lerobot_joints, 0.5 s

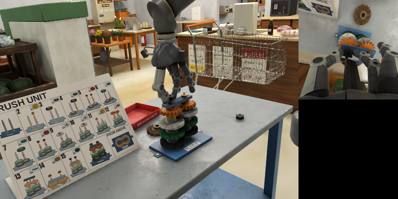R joints -72 27 -44 101 1 72 70, 480 325 1003, 0 0 -100, 37 -93 0, 25, tips 0 -26 176, 30 94 176, 0 23 178, -30 95 176. Torso joints 719. Base. Camera -225 771 1306, 83 -43 -35, -49 -87 -9
{"j1.pos": -72.0, "j2.pos": 26.7, "j3.pos": -43.5, "j4.pos": 100.6, "j5.pos": 0.6, "j6.pos": 71.9, "j7.pos": 69.8, "grip.pos": 16, "thumb_x.pos": 0.0, "thumb_y.pos": -25.7, "thumb_z.pos": 175.6, "index_x.pos": 30.3, "index_y.pos": 94.1, "index_z.pos": 176.4, "middle_x.pos": 0.0, "middle_y.pos": 22.6, "middle_z.pos": 178.0, "ring_x.pos": -30.3, "ring_y.pos": 95.1, "ring_z.pos": 175.8, "t1.pos": 718.8, "forward.pos": 0.0, "left.pos": 0.0, "turn_left.pos": 0.0}

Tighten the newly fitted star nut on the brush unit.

{"j1.pos": -81.6, "j2.pos": 32.7, "j3.pos": -58.2, "j4.pos": 100.4, "j5.pos": 9.1, "j6.pos": 76.3, "j7.pos": 117.5, "grip.pos": 7, "thumb_x.pos": 0.0, "thumb_y.pos": -2.7, "thumb_z.pos": 166.6, "index_x.pos": 30.3, "index_y.pos": 94.0, "index_z.pos": 176.4, "middle_x.pos": 0.0, "middle_y.pos": -13.5, "middle_z.pos": 161.0, "ring_x.pos": -30.3, "ring_y.pos": 94.8, "ring_z.pos": 176.0, "t1.pos": 719.2, "forward.pos": 0.2, "left.pos": 0.0, "turn_left.pos": 0.0}
